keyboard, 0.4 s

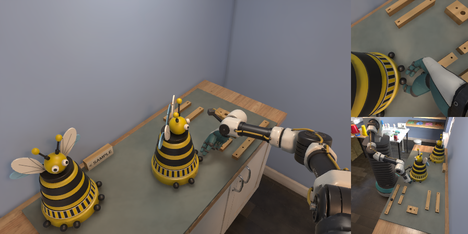R 124 867 812, -54 71 -45, 3 55 83, 29, tips 15 25 125, 24 69 125, 6 70 125, -10 41 64, -21 39 59. Base. Camera 928, -1 63 77, 100 1 0

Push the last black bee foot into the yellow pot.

> d1 s1 ring 0 -1 2
